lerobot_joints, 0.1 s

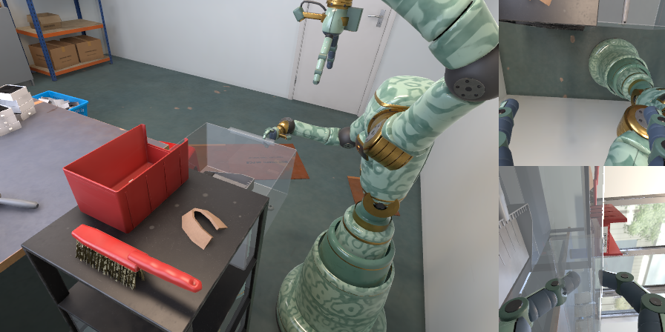R joints 26 23 -21 90 114 -61 -80, 427 -22 184, 17 99 2, 0 -2 100, 9, tips 0 -6 93, 0 13 93. L joints 28 146 5 88 -33 116 -87, 213 323 572, 0 0 -100, 0 -100 0, 83, tips 0 50 96, 0 -49 97. Torso joints 298. Camera 126 835 720, 31 -75 -58, -90 -42 8
{"right_j1.pos": 25.6, "right_j2.pos": 23.2, "right_j3.pos": -21.4, "right_j4.pos": 89.8, "right_j5.pos": 114.1, "right_j6.pos": -60.6, "right_j7.pos": -79.8, "right_grip.pos": 10, "right_thumb_x.pos": 0.0, "right_thumb_y.pos": -6.1, "right_thumb_z.pos": 92.6, "right_index_x.pos": 0.0, "right_index_y.pos": 13.5, "right_index_z.pos": 93.3, "left_j1.pos": 28.1, "left_j2.pos": 145.9, "left_j3.pos": 4.6, "left_j4.pos": 87.7, "left_j5.pos": -33.1, "left_j6.pos": 115.5, "left_j7.pos": -87.1, "left_grip.pos": 100, "left_thumb_x.pos": 0.0, "left_thumb_y.pos": 49.6, "left_thumb_z.pos": 96.4, "left_index_x.pos": 0.0, "left_index_y.pos": -49.3, "left_index_z.pos": 96.7, "t1.pos": 297.5}

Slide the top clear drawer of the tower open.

{"right_j1.pos": 25.4, "right_j2.pos": 25.1, "right_j3.pos": -20.1, "right_j4.pos": 89.9, "right_j5.pos": 114.9, "right_j6.pos": -62.2, "right_j7.pos": -79.7, "right_grip.pos": 0, "right_thumb_x.pos": 0.0, "right_thumb_y.pos": 21.2, "right_thumb_z.pos": 67.5, "right_index_x.pos": 0.0, "right_index_y.pos": -28.5, "right_index_z.pos": 47.4, "left_j1.pos": 28.1, "left_j2.pos": 145.9, "left_j3.pos": 4.6, "left_j4.pos": 87.8, "left_j5.pos": -33.1, "left_j6.pos": 115.5, "left_j7.pos": -87.1, "left_grip.pos": 100, "left_thumb_x.pos": 0.0, "left_thumb_y.pos": 49.6, "left_thumb_z.pos": 96.4, "left_index_x.pos": 0.0, "left_index_y.pos": -49.3, "left_index_z.pos": 96.7, "t1.pos": 297.6}
